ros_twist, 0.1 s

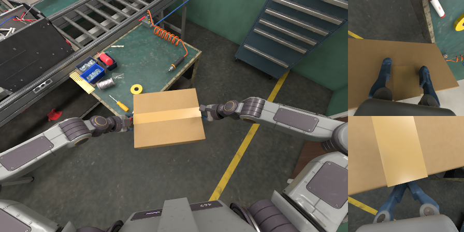R 421 -172 891, 30 48 -83, 94 0 34, 0. L 420 172 891, 30 -48 -83, 94 0 34, 58. Base. Camera 215 -7 1444, 36 -4 -93, -12 -99 0

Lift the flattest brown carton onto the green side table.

right_twist: {linear: {x: 0.000, y: 0.000, z: 0.000}, angular: {x: 0.00, y: 0.00, z: 0.00}}
right_gripper: {position: 0.000}
left_twist: {linear: {x: 0.000, y: 0.000, z: 0.000}, angular: {x: 0.00, y: 0.00, z: 0.00}}
left_gripper: {position: 0.058}
cmd_vel: {linear: {x: 0.029, y: -0.021}, angular: {z: 0.05}}
